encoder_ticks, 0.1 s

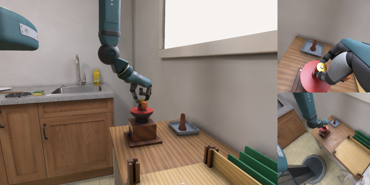R joints -3 57 126 -45 33, 522 58 1028, 14 34 -93, 92 -38 0, 11, tips 9 28 123, 16 63 125, 7 45 63. Torso joints 936. Base. Camera 271 -562 1189, 35 92 -19, 93 -36 -1
2009,2697,3483,1533,2427,11,9,28,123,16,63,125,7,45,63,936,0,0,2048

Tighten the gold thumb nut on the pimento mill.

2012,2698,3485,1530,2428,0,26,60,109,21,34,111,7,45,63,936,0,0,2048
